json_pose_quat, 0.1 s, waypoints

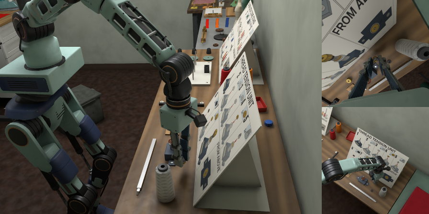R 583 -273 58, -1 0 -100, -41 -91 0, 21. Base. Camera 723 -957 654, -23 83 -52, 97 21 -8
{"arm": {"position": [0.583, -0.273, 0.058], "rotation": [0.001, -0.978, 0.210, 0.003], "gripper": 0.021}, "base": [0.000, 0.000, 0.000]}

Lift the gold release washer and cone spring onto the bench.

{"arm": {"position": [0.582, -0.273, 0.025], "rotation": [-0.001, -0.977, 0.214, 0.003], "gripper": 0.011}, "base": [0.001, 0.000, 0.000]}
